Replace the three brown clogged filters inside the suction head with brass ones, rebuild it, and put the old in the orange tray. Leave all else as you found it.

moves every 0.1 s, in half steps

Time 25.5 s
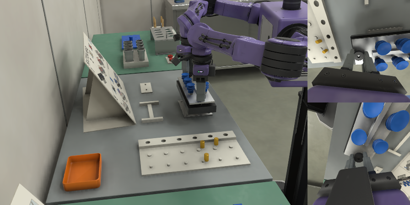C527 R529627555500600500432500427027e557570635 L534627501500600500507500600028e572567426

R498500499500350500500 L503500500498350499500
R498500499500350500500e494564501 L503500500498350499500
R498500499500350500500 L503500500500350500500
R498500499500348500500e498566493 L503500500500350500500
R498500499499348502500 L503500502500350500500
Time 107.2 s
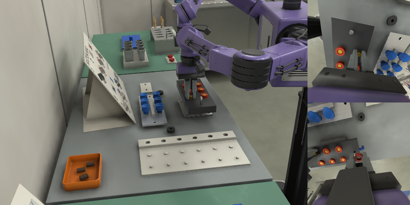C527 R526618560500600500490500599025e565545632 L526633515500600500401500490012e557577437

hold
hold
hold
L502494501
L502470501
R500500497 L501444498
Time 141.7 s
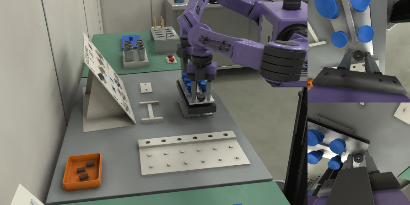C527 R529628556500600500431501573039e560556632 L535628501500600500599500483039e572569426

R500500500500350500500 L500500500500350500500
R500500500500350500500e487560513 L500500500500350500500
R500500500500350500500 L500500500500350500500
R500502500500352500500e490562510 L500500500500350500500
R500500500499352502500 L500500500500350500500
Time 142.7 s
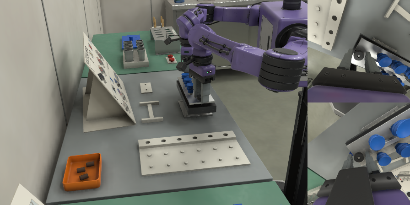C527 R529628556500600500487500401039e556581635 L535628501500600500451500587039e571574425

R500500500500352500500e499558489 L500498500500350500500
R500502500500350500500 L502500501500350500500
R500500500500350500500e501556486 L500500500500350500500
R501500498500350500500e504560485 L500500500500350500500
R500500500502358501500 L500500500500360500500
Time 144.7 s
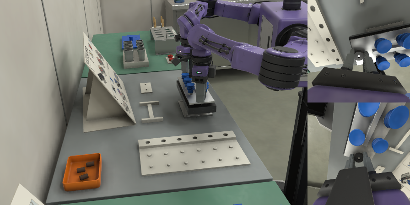C527 R529628556500600500413500450028e557571635 L534628501500600500539500592029e571573425

R500500500500650500500e507446488 L502500501500650500500
R498500499500650500500 L502500501500652500500
R498500499500650500500e511446486 L502500501500652500500
R498500499500650500500 L502500501500650500500
R497500500500648500500e515444481 L502500501500650500500
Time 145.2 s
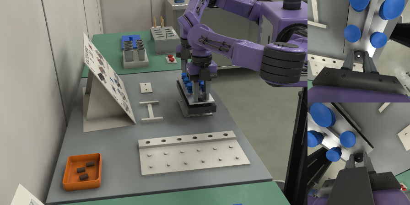C527 R529628556500600500418500557028e559558633 L535628501500600500600500505029e571570426

R497500500500648500500 L502500501500650500500
R497500500500650500500e519444476 L502500501500652500500e500496500
R497500500500650500500 L502500501500652500500
R497500500500650500500e522444469 L502500501500650500500
R497500500502650501500 L502500501500650500500
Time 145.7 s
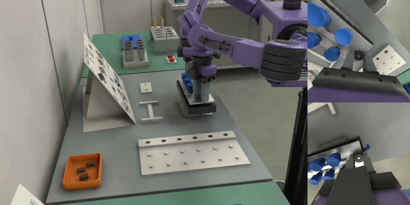C527 R529628555501600499515500599028e563545627 L535628501500600500548500412029e572568426

R499500502502642501500e525448461 L502500501501642498500
R499500502502600501500 L502500501501602498500
hold
R499500502500514500500 L502500501500516500500
hold
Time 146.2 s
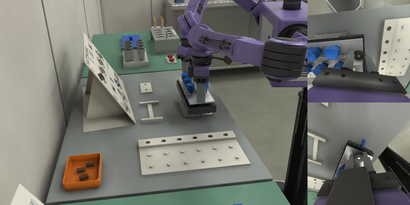C527 R529628555500600500573500568028e567538622 L535628501500600500483500401029e572567426

hold
R500500500500500500500
hold
hold
hold
R500500500500500500500
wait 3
R500500500500490500511 L502500501501492498510
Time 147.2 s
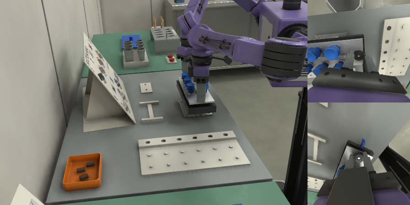C527 R529628555500600500574500567028e567538622 L535628501500600500482500402029e572567426

R499500502500448500500 L502500501501450498500
R499500502500400500500e479540529 L502500501500402500500
R499500502500364500500 L500500500500364500500
R499500502500352500500e472562539 L499500502500352500500
R499502502500350500500 L500500500500350500500
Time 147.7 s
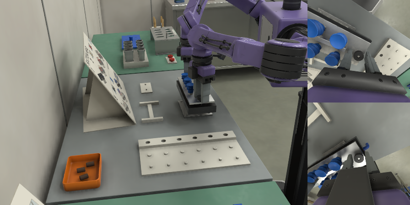C527 R529628556501600500514500599039e563545627 L535628501500600500548500413039e572568426

R500502500500350500500e476564530 L500500500500350500500
R500500500500352500500e480562525 L500500500500350500500
R500500500500352500500 L500500500500350500500
R500500500500352500500e484560518 L500500500500350500500
R500502500500350500500 L500500500500350500500
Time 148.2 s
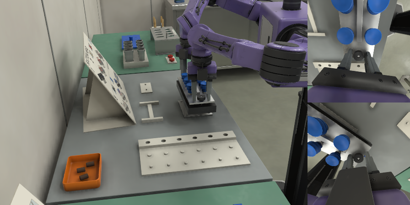C527 R529628556501600500417501555039e559558633 L535628501500600500600500506039e572570426

R500500500500350500500e486562514 L500500500500352500500
R500500500500350500500 L500500500500352500500e498514499
R500500500500352500500 L500500500500350500500
R500502500499352502500e492560507 L500500500500350500500
R500500500499352502500 L500500500500350500500
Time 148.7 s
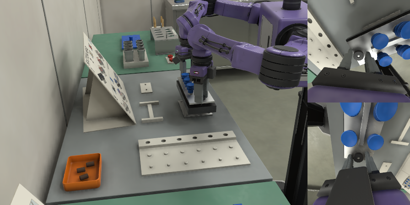C527 R529628556501600500414501449039e556571635 L535628501500600500538500593039e571572425

R502500501500350500500e494558501 L500500500498350499500
R502500501502350501500e496558499 L500500500498350499500
R501502498500350500500 L500500500498350499500
R500500500500350500500e498558493 L500500500499352502500
R500500500500352500500 L502500501500352500500
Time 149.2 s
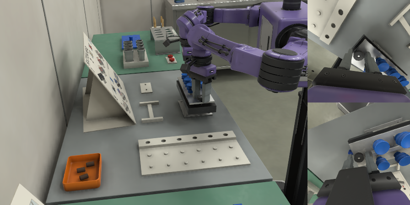C527 R529628556501600500509500400039e555584635 L534628501500600500433500574039e571574425

R500500500500352500500e502562491 L502500501500350500500
R500500500500352500500 L500498500500350500500
R501502498500350500500e504562482 L500500500500350500500e497514500
R500502500500358500500 L500500500500358500500
R500502500500400500500 L500500500500400500500
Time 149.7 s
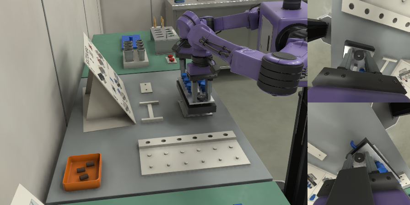C527 R529628556501600500593499464039e556596632 L535628501500600500404500473039e571577425

R500500500500456500481 L500500500500456500481
R500500500500532500500e499490504 L500500500500532500500
R500500500500588500500 L502500501500588500500
R499500502502626501500e496454515 L502500501500624500500
R499500502502638501500 L502500501500636500500
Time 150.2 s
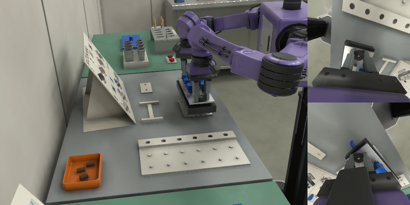C527 R529628555501600500585499448028e556594632 L534628501500600500400500491029e571576425

R499500502502640501500e497448510 L502500501500640500500
R499500502502640501500 L502500501500640500500
R499500502502640501500e500448510 L502500501500640500500
R499500502500640500500 L502500501500640500500
R499500502500638500500e502450504 L502500501500640500500
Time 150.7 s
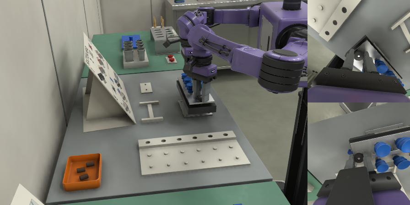C527 R529628555500600499497499400028e556583635 L534628501500600500441500581029e571574425

R499500502500638500500 L502500501500640500500
R499500502500638500500e504446501 L502500501500640500500
R499500502500638500500e506446499 L502500501500640500500
R499500502500638500500e505450494 L502500501500640500500
R499500502501638498500 L502500501500640500500
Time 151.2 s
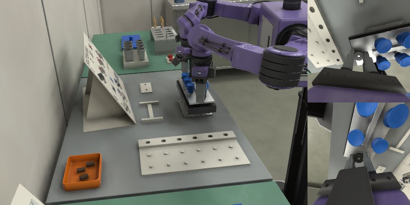C527 R529628555500600499413500451028e557571635 L535628501500600500540500592029e571572426

R499500502501638498500e507448491 L502500501500640500500
R499500502501638498500 L502500501500640500500
R499500502500638500500e510450487 L502500501500640500500
R499500502500638500500 L502500501500640500500
R499500502500638500500e512448484 L502500501500640500500e501498498
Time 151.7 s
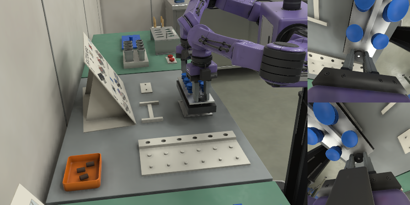C527 R529628555500600500414500550028e559559633 L535628501500600500599500512029e571570426

R499500502500638500500 L502500501500640500500
R499500502500638500500e515448478 L502500501500640500500
R499500502500638500500 L502500501500640500500
R499500502500638500500e520448472 L502500501500640500500
R499500502500632500500 L500500500500630500500
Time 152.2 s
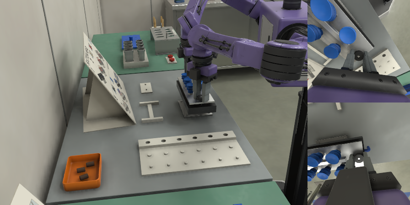C527 R529628555500600499498501600028e562547628 L535628501500600500561500421027e572568426

R499500502500594500500 L500500500500594500490
R499500502500552500500 L500500500500552500500
Re501498496
hold
hold
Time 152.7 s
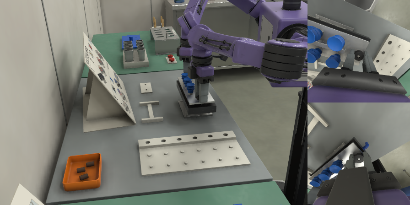C527 R529628555500600500538500592029e564543626 L535628501500600500526500403027e572568426

hold
hold
R500498500500502500513 L500500500500504500515
hold
hold
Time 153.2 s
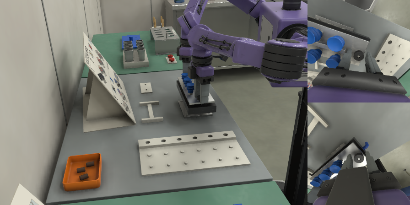C527 R529628556500600499539500592042e564543626 L535628501500600500524500403042e572568426

R500500500
R500492500 L500490500
R500474500 L502474501
R502454501 L502454501
R502440501e516478505 L502442501
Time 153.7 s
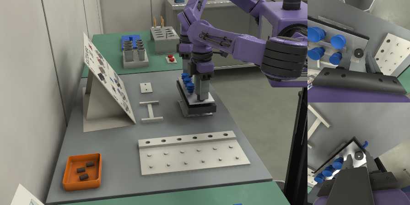C527 R529623556500600499539500592042e566541626 L535624501500600500524500403042e572567426

R503438505e518480509 L504438495
R504444514e518482516 L507444488
R508446529501500498540e526480525 L513444474498500499540
R511436541501500498540e534476537 L518436461498500499540
R516426548501500498538e541474542 L522426456500500500537
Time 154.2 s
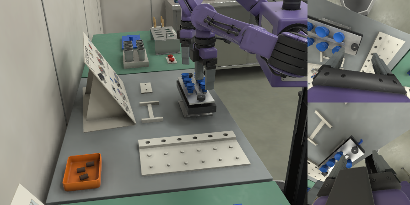C527 R530610561500600500539500592082e571537630 L537610496500600500524500403082e577564424

R517422549500500500500e542476543 L525424456
R515434542e538480535 L523434462
R510450533e530486526 L516450470
R504468521e517492514 L511468480
R501484511
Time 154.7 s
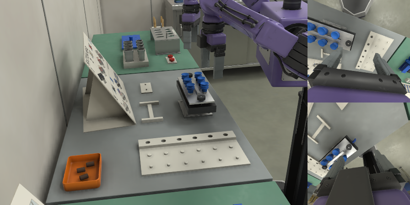C527 R533598568500600499539501592094e578533638 L541598489499600501524501403094e584565420

hold
hold
hold
hold
hold
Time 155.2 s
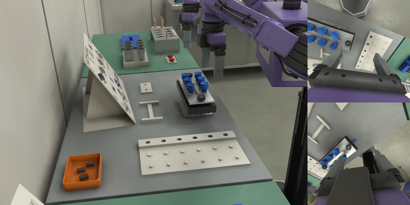C527 R533598568500600500539500592094e579533638 L541598489499600500524500403094e584565420

hold
hold
hold
hold
hold
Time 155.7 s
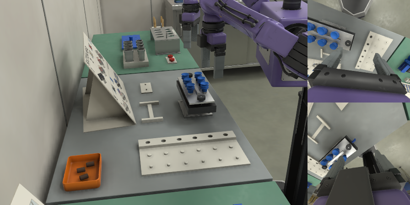C527 R533598568500600500539500592094e579533638 L541598489499600500524500403094e584565420

done
